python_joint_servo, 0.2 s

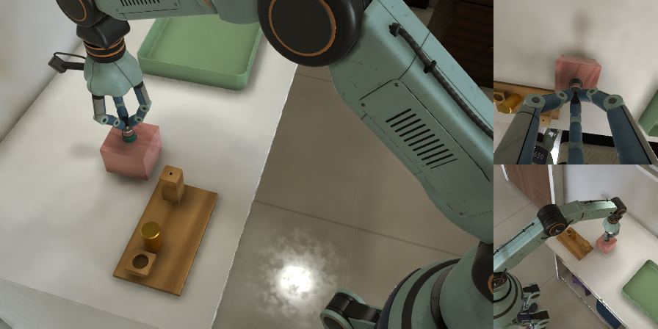R joints -5 41 63 -1 67 95, 600 56 123, -3 0 -100, 1 -100 0, 8, tips 0 -13 146, 10 5 146, -10 6 146. Torso joints 217. Base. Camera 120 394 733, 32 -51 -80, -81 -59 5
arm.servo_j([-0.090, 0.723, 1.106, -0.013, 1.169, 1.657])
arm.gripper.move(0.008)
arm.move_thumb(0.000, -0.013, 0.146)
arm.move_index(0.010, 0.005, 0.146)
arm.move_middle(-0.010, 0.006, 0.146)
torso.move(0.217)
base.move(0.000, 0.000, 0.000)

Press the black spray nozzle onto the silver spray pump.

arm.servo_j([-0.090, 0.723, 1.105, -0.013, 1.167, 1.657])
arm.gripper.move(0.009)
arm.move_thumb(0.000, 0.006, 0.135)
arm.move_index(-0.014, -0.008, 0.129)
arm.move_middle(0.013, -0.009, 0.128)
